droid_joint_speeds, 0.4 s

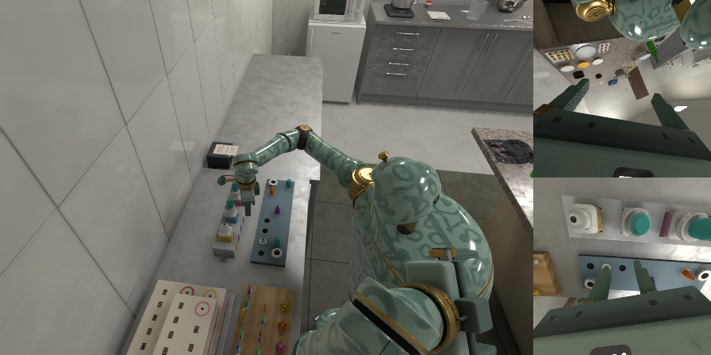R joints 102 66 -83 110 -128 119 1, 473 -335 970, 1 1 -100, 5 -100 0, 40. L joints 117 4 9 83 -132 -144 32, 183 264 1436, -84 -25 -48, -5 -84 54, 110. Torso joints 258. Base. Camera 483 421 1846, -8 -72 -69, -99 11 0

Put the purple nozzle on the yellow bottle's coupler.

[-0.19, 0.67, -0.06, 0.54, 0.07, -0.31, -0.55, 0.63, 0.00, 0.00, 0.00, 0.00, 0.00, 0.00, 0.00, 0.00, 0.000, 0.000, 0.000, 0.000]
